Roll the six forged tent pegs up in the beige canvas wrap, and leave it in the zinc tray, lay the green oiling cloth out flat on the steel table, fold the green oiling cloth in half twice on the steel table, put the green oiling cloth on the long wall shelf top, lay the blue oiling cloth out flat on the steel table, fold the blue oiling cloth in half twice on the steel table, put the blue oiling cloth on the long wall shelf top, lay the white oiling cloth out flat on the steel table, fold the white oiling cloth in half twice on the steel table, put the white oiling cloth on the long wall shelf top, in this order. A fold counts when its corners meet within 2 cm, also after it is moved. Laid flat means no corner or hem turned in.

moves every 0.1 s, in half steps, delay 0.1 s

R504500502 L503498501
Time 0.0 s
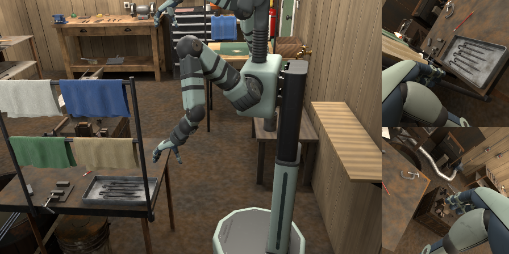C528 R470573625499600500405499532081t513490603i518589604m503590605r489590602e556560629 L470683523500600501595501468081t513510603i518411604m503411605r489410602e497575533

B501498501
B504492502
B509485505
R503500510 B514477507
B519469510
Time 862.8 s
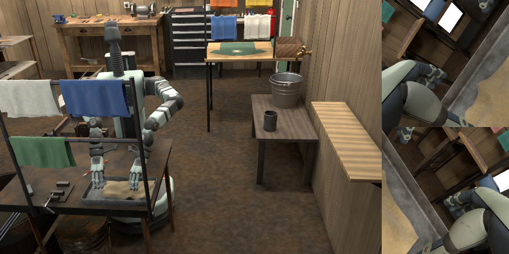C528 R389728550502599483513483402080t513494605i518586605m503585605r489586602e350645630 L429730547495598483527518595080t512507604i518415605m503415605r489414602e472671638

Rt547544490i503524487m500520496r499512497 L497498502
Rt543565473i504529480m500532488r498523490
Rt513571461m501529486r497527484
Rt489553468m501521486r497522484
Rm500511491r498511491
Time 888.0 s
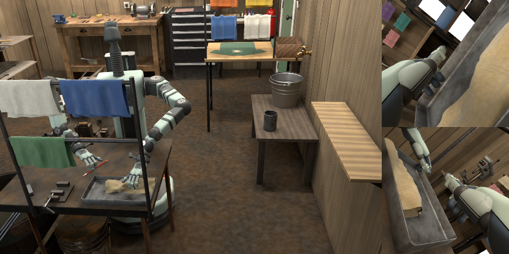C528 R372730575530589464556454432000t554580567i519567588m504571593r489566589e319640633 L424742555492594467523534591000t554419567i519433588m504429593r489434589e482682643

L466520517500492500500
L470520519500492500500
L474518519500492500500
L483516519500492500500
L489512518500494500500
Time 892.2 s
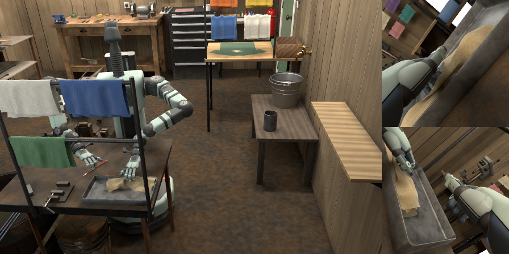C528 R372730575530589464556454432000t554580567i519567588m504571593r489566589e319640633 L417745575495594467514534593000t554419567i520433588m504430593r489434589e484686645

hold
L501492502
L501486502
L502478499
L505472497e505494502
L510468494499504498500
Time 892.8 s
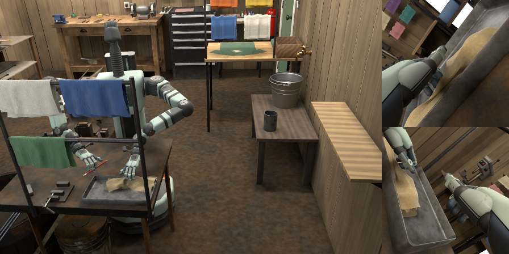C528 R372730575530589464556454432000t554580567i519567588m504571593r489566589e319640633 L417743575495594467514534593000t554419567i520433588m504430593r489434589e485684645

L518470492500510500500
L528472489498514501500
L536474487498516501500
L542478485500516500500
L545482486500516500500
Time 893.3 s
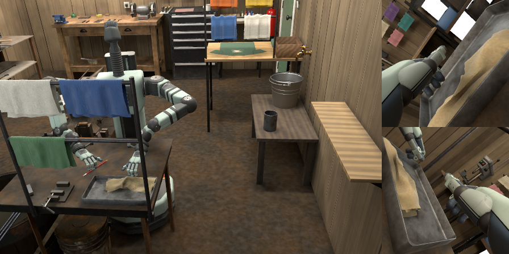C528 R372730575530589464556454432000t554580567i519567588m504571593r489566589e319640633 L423736572492594466522535591000t554419567i520433588m504430593r489434589e490680649

L545486486500516500500
L543488487500518500500
L542492490502518499500
L542494490502518499500e512500514
L542494490503520501500e508502509
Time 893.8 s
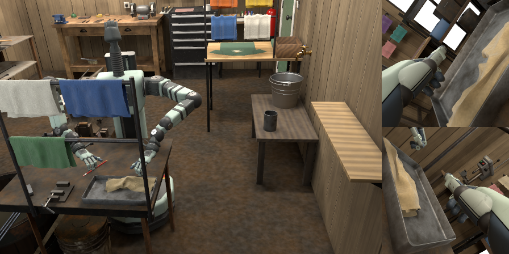C528 R372730575530589464556454432000t554580567i519567588m504571593r489566589e319640633 L435732567487594469538534586000t554419567i520433588m504430593r489434589e497677656

L541494491503520501500e507500508
L543494491502520499500
L542498492502520499500
L537494493502516499500
L532498496502514499500
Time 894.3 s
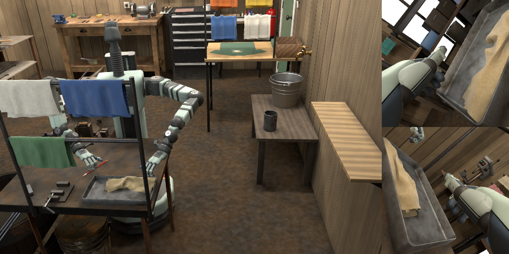C528 R372730575530589464556454432000t554580567i519567588m504571593r489566589e319640633 L446731564482595473552532579000t554419567i520433588m504430593r489434589e499676657

L523498496502510499500
L513498499500506500500
hold
L501498502
hold
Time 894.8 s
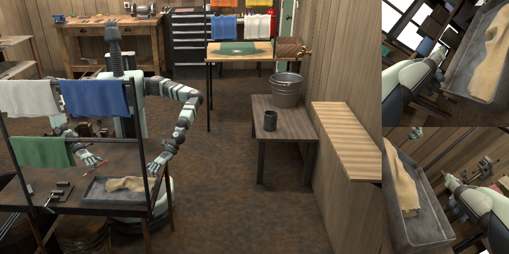C528 R372730575530589464556454432000t554580567i519567588m504571593r489566589e319640633 L451731563481595475559531575000t554419567i520433588m504430593r489434589e498676657

hold
L494500501502498499500
L491500500502496499500
L483502498500492500500
L477506497499488498500
L470508496499484498500
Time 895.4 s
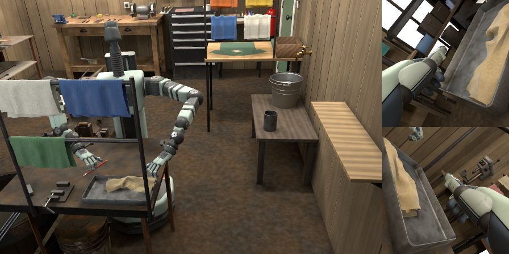C528 R372730575530589464556454432000t554580567i519567588m504571593r489566589e319640633 L449732563482595475556531577000t554419567i520433588m504430593r489434589e497676656

L466508496500482500500
L464510497500480500500
L467512498502480499500
L466514501502480499500
L466514501499480498500e481518483
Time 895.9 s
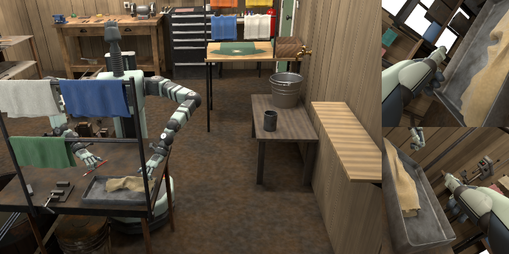C528 R372730575530589464556454432000t554580567i519567588m504571593r489566589e319640633 L441735562486595474543530585000t554419567i520433588m504430593r489434589e495677653

L467514503499482498500
L466514505502484499500
L463514507502484499500
L461516508502484499500
L462518510500484500500
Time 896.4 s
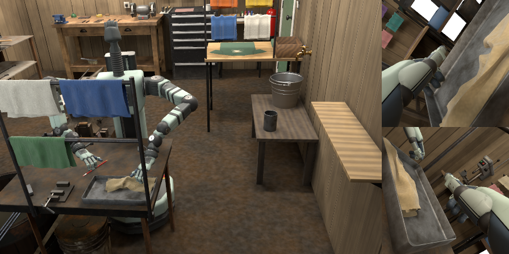C528 R372730575530589464556454432000t554580567i519567588m504571593r489566589e319640633 L431739562492596473527529592000t554419567i520433588m504430593r489434589e488681648

L466520510500484500500
L475518509502486499500
L482516508502486499500
L491518508
L497518506
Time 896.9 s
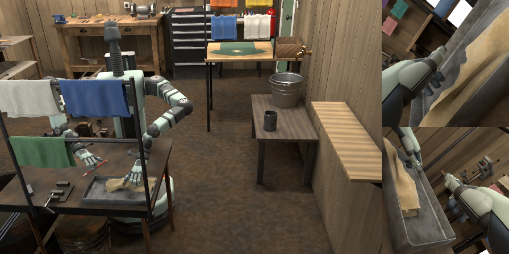C528 R372730575530589464556454432000t554580567i519567588m504571593r489566589e319640633 L425744564496596473515527595000t554419567i520433588m504430593r489434589e484683644

L501518506
L501518506
L501514506
L501512506
L500506500
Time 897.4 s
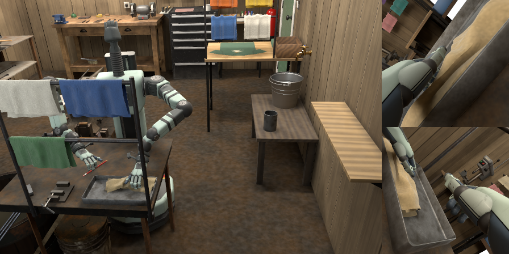C528 R372730575530589464556454432000t554580567i519567588m504571593r489566589e319640633 L425749565496596473514527595000t554419567i520433588m504430593r489434589e483685644

L499502494
L499500489e491510496
L498500485
L498500485
L498500485m500499501
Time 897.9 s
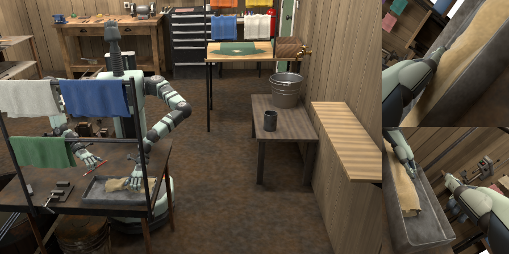C528 R372730575530589464556454432000t554580567i519567588m504571593r489566589e319640633 L424750563496596473514527595000t554419567i520433588m504430593r489434589e482687644

L497500483
L497500483
L499500482
L499500482
L498500480
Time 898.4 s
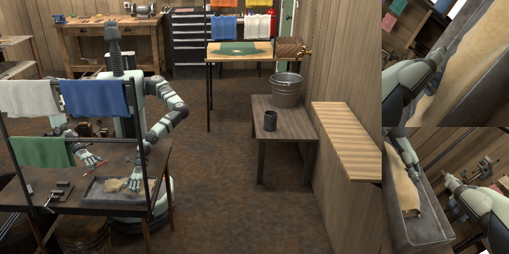C528 R372730575530589464556454432000t554580567i519567588m504571593r489566589e319640633 L424750558496596473514527595000t554419567i520433588m504429593r489434589e479686642

L498500480
L497500483
L498500485
L499500489m500499501
L499500494
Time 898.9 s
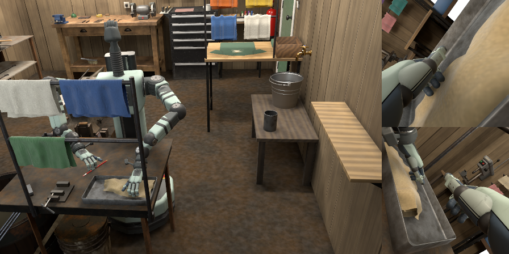C528 R372730575530589464556454432000t554580567i519567588m504571593r489566589e319640633 L423750553496596473514527595000t554419567i520433588m504430593r489434589e474686640

hold
hold
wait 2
Lm500499502
hold
hold
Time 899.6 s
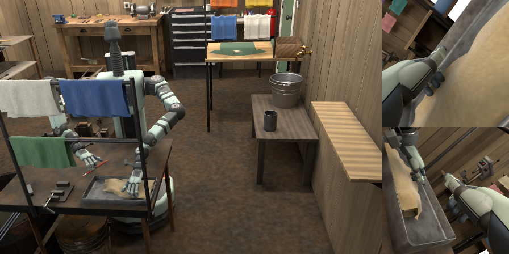C528 R372730575530589464556454432000t554580567i519567588m504571593r489566589e319640633 L423750552496596473514528595000t554419567i520433588m504429593r489434589e474686639

Lm500499501
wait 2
L501500502
L501496502
L499490503m500499500
L498484504
L496482505m500501499
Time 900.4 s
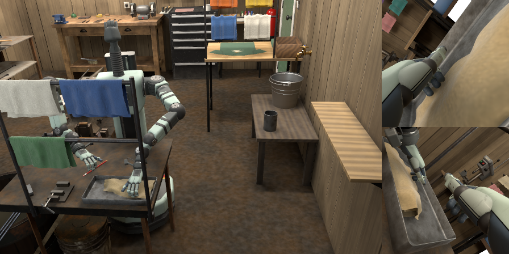C528 R372730575530589464556454432000t554580567i519567588m504571593r489566589e319640633 L423749552496596473514527595000t554419567i520433588m504428594r489434589e474685639

L492482507
L488486511
L481490515
L473492522e495508498
L467494528
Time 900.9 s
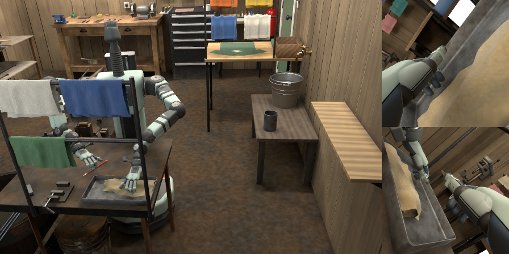C528 R372730575530589464556454432000t554580567i519567588m504571593r489566589e319640633 L420746555496596473514527595000t554419567i520433588m504429593r489434589e474685639

L471498526
L476498518
L483502514
L489508509
L492514507
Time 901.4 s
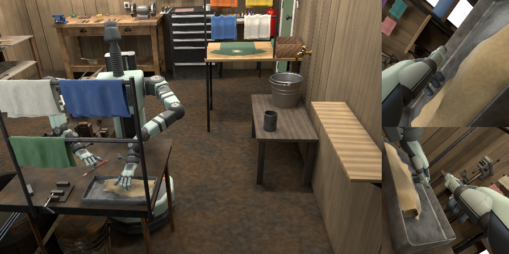C528 R372730575530589464556454432000t554580567i519567588m504571593r489566589e319640633 L414746559496596473514527595000t554419567i520433588m504429593r489434589e473685639

L496516505
L496516505
L497512502
L497508499
L498504497
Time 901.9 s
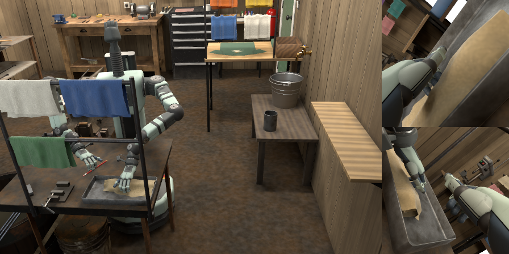C528 R372730575530589464556454432000t554580567i519567588m504571593r489566589e319640633 L412750560496596473514527595000t554419567i520433588m504429593r489434589e471687638

L498502492
L498500488
L498500488
L498500488m500499501
L498500488
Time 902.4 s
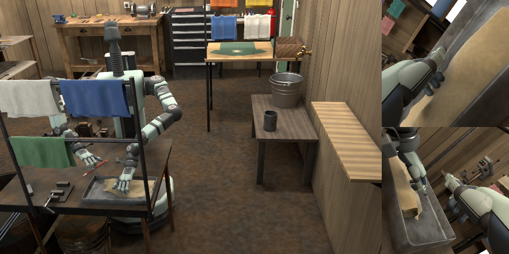C528 R372730575530589464556454432000t554580567i519567588m504571593r489566589e319640633 L411750557496596473514527595000t554419567i520433588m504430593r489434589e469687637

L498500488
L497500486
L497500486
L498500488
L499500489m500498502
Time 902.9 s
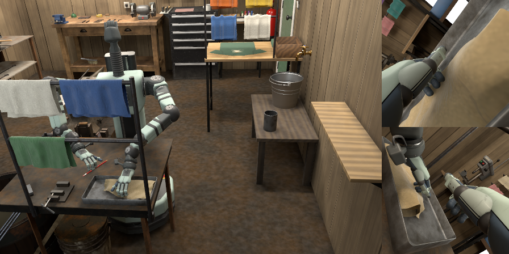C528 R372730575530589464556454432000t554580567i519567588m504571593r489566589e319640633 L410750553496596473514527595000t554419567i520433588m504430593r489434589e466687636

L498500492
L500500496
hold
Lm500498501
L501502502
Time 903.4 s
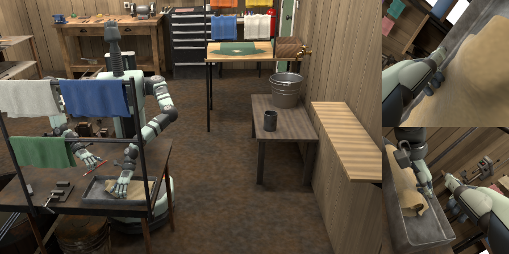C528 R372730575530589464556453432000t554580567i519567588m504571593r489566589e319640633 L410750552496596473514528595000t554419567i520433588m504430593r489434589e464687636

hold
hold
hold
hold
hold
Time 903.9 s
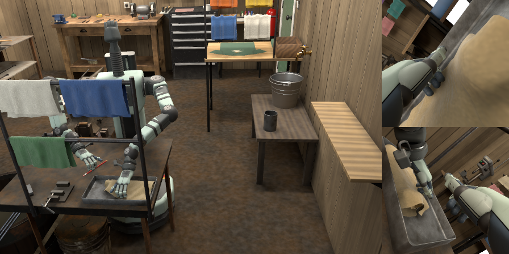C528 R372730575530589464556453432000t554580567i519567588m504571593r489566589e319640633 L410750552496596473514528595000t554419567i520433588m504429593r489434589e464687636

hold
hold
hold
hold
hold
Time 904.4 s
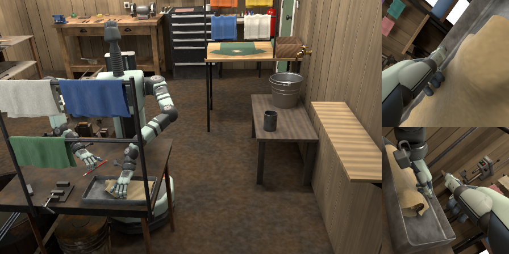C528 R372730575530589464556454432000t554580567i519567588m504571593r489566589e319640633 L410750552496596473514528595000t554419567i520433588m504429593r489434589e464687636

hold
hold
L501496502
L502490503
L503478505
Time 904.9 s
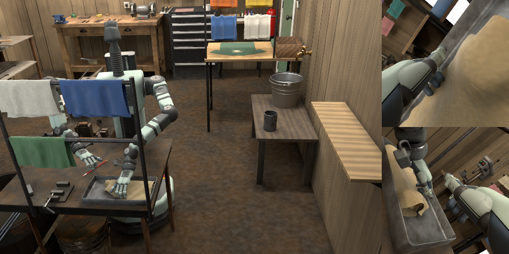C528 R372730575530589464556454432000t554580567i519567588m504571593r489566589e319640633 L410750552496596473514527595000t554419567i520433588m504428594r489434589e464687636

L504468507m500501499e507490501
L507462508502502499500e513486502
L510460510503504498500e515482503
L518460508504508500500
L526462509507510501500
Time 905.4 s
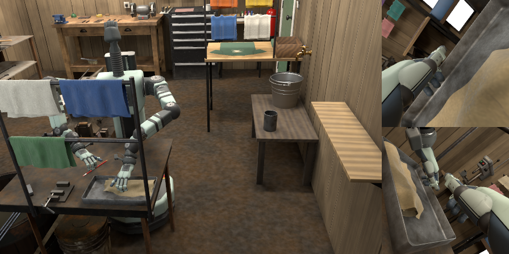C528 R372730575530589464556454432000t554580567i519567588m504571593r489566589e319640633 L412741553496597474517526595000t554419567i520433588m504429593r489434589e468683636

L533462509508510498500
L535464510508508498500
L536468512506508499500
L536472514507510501500
L534474515508512502500
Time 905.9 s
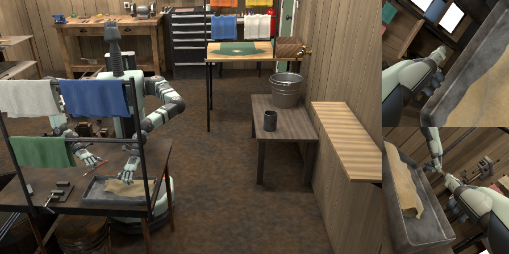C528 R372730575530589464556454432000t554580567i519567588m504571593r489566589e319640633 L422732556495598482526519595000t554419567i520433588m504429593r489434589e476675639

L533476518510512506500
L532478521510510510500
L533480525510510510500e529500515
L531484526509510508500
L525488525509510508500
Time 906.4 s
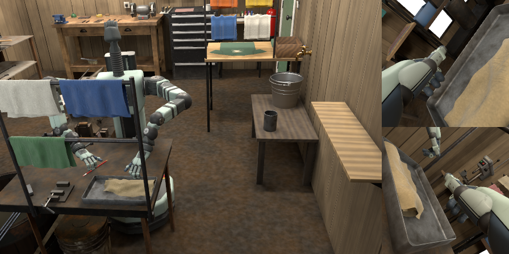C528 R372730575530589464556454432000t554580567i519567588m504571593r489566589e319640633 L430727561487599492535512593000t554419567i520433588m504429593r489434589e485673645

L517492518506506506500
L511494512504504502500
hold
hold
hold
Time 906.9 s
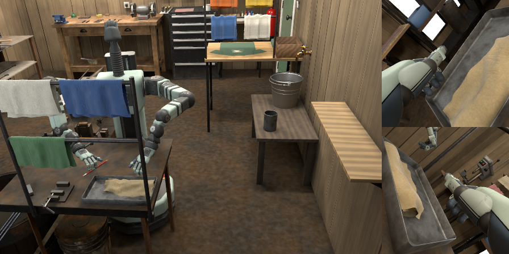C528 R372730575530589464556454432000t554580567i519567588m504571593r489566589e319640633 L433726564484599496538510592000t554419567i520433588m504429593r489434589e487673646

Lt502502501i500499502
Lt510518512i499495510m500498503r500499502
Lt506544528i499487516m500494507r500494507
Lt483567535i498485513m500489509r501485511
Lt453572524i499488506m499485508r501483510
Lt457547512r501486506
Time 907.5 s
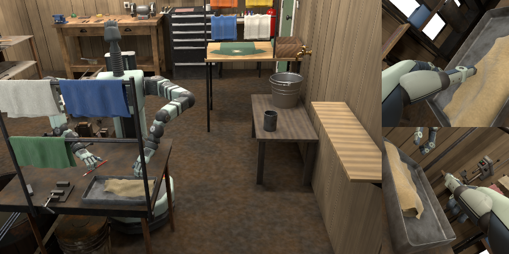C528 R372730575530589464556454432000t554580567i519567588m504571593r489566589e319640633 L433726564484599496538510592056t543484604i518415605m504417603r489419600e487673646

Lt474527499i500496500m500494502
Lr500496500
Lt493506498
Rt502498501i500501502 Lt495502499
Rt510482512i499505510m500502503r500501502
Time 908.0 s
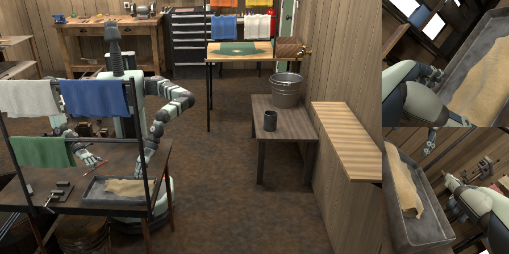C528 R372730575530589464556454432000t554580567i519567588m504571593r489566589e319640633 L433726564484599496538510592081t515510603i518413605m504410605r490410602e487673646

Rt506456528i499513516m500507507r500506507
Rt482433534i499515513m499511509r500515511
Rt453428524i499512506m499515508r501517510
Rt455450510r501514506
Rt474473499i500504499m500506502
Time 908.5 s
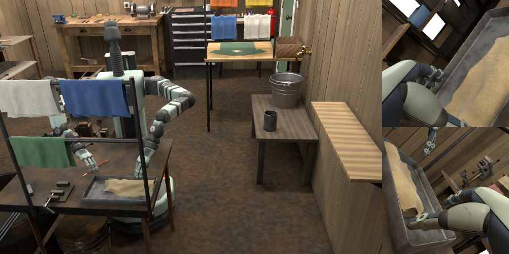C528 R372730575530589464556454432075t525500606i518587605m503588604r489586602e319640633 L433726564484599496538510592081t513511603i518412605m504410605r490410602e487673646

Rr500505500
Rt495496499
Ri500501500
hold
hold
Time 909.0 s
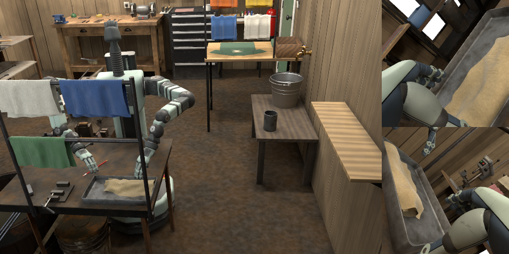C528 R372730575530589464556454432081t513489603i518590604m503590605r490590602e319640633 L433726564484599496538510592081t513511603i518412605m504410605r490410602e487673646

hold
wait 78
R504498500 L498500501
R512498498502502499500t500502500i500498500m500498500r500498500 L496500500499500503500t500499501i499500500m500501500r500501500
R526496492506506499500t500501500i500499500m500499500r500499500 L492502498i500499500
R535496489510510501500t500501500i500499500m500499500r500498500 L489502497499500503500t500498501i500501500m500502500r500501500
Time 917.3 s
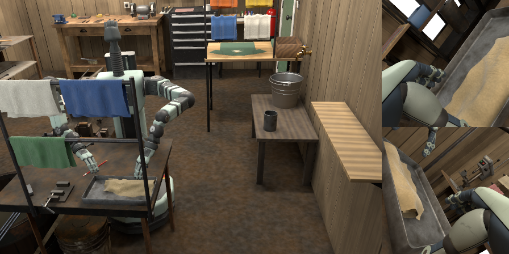C528 R373730574530589465556454431081t513490603i518588604m503589605r490590602e320640632 L432726564483598496538511592081t513511603i518412605m504411605r490411602e487673646

R545494486511512503500r500499500 L485504497499500503500i501500500
R549494486513514502500t500502501i500499501m500498500r500498500 L484506495500500504500i500501500r500501500
R547494485513514499500t500501501r500499500 L485508494t500499500i500498499
R544496484513514499500t500502501i500498501r500499500 L486508496499498503500t500499500i500499499m500502500r500502500
R540498486514512501500m500499500 L485508497499500503500
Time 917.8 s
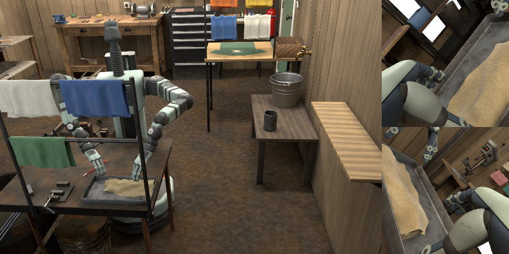C528 R385729571526592472548462421081t513492604i518588605m503587605r490587602e332637632 L429728562480598496537512592081t513508604i518416606m504412605r490412602e485674645

R539498487513512502500m500498500r500498500 L487508498498500505500t500499500r500502500
R534498487513514502500t500503501 L490510499i500498499m500501500
R533498488514514501500t500509502i500496501m500497501 L492512498499498503500t500499501i500497499
R528500489513514499500t500501500i500499500m500499500 L492512498499500503500i500497499
R524506489511516499500t500502500m500498500 L495514498i500497499
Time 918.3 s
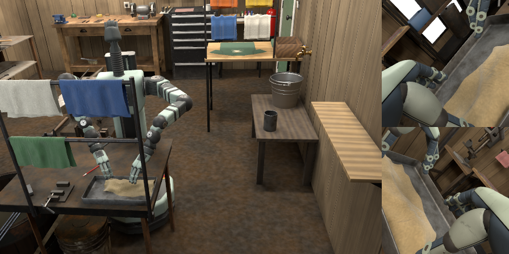C528 R396729566522596482537475411074t513498606i518584606m503584605r490585602e343637632 L426731561476597495536514592078t513507604i517418606m504415605r490414602e483677644

R524514489511518499500t500496499m500501500 L496516500
R525522491510518497500 L494518501
R518526492510518497500 L494520501
R512526493510518497500 L496518500
R506522494508514498500 L497514499
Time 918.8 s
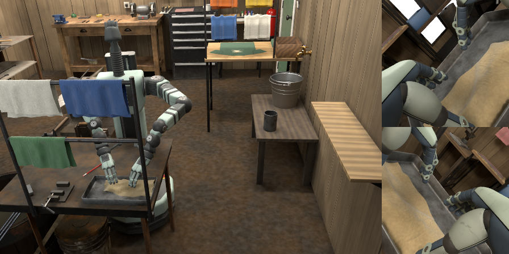C528 R402734563522597488521483404078t513494605i518585605m503585605r490585602e351644630 L424736560476597495536514592077t513506605i517419607m504415605r490414602e482679643

R502518496505510497500 L498512501
R500514500 L498510501
R500510500 L498508501
R498508501 L498506501
R498506501 L498504501
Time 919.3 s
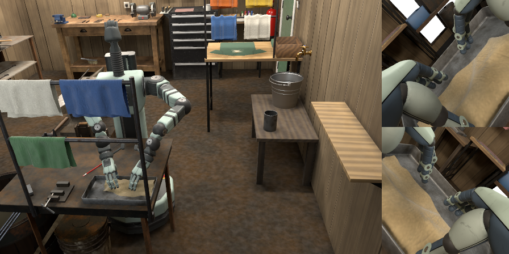C528 R403739562523597490515486402078t513494605i518585605m503585605r490585602e352647629 L424739560476597495536514592077t513506605i517419607m504415605r490414602e481681643

R498504501
L498500501
hold
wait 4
R497498502
hold
